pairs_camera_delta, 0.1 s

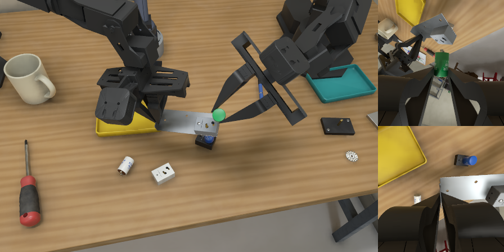R -61 -13 573, 16 67 73, 95 9 -29, 0. L 51 -20 481, -75 56 34, 57 82 -9, 20. Camera 580, 2 -58 -81

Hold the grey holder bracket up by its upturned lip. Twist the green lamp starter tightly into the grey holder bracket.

R: position x=+0 y=+0 z=+0 rotation rx=+0.0 ry=+0.0 rz=-0.1 grip=-1 | L: position x=-5 y=-9 z=-5 rotation rx=-7.2 ry=+2.6 rz=+3.6 grip=-10
